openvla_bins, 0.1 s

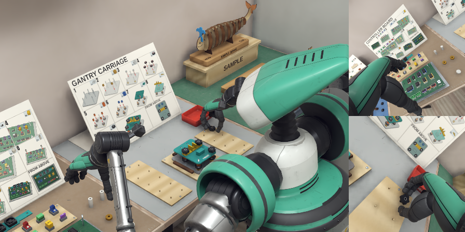R 143 43 2182, 1 84 54, -82 -30 49, 32, tips 15 23 124, 24 70 125, 6 70 125, -10 40 66, -22 39 60. L -205 181 1496, 1 85 53, 73 36 -58, 96, tips 15 12 123, 21 -106 124, 4 -106 125, -13 -107 122, -28 -104 102. Base. Camera 2065, -1 -85 -53

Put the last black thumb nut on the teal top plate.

128 128 128 128 128 128 67 128 131 128 128 125 128 128 124 128 128 128 128 128 128 128 128 128 128 128 128 128 255 128 128 128 128 128 128 128 128 128 128 128 128 128 128 128 128 128 128
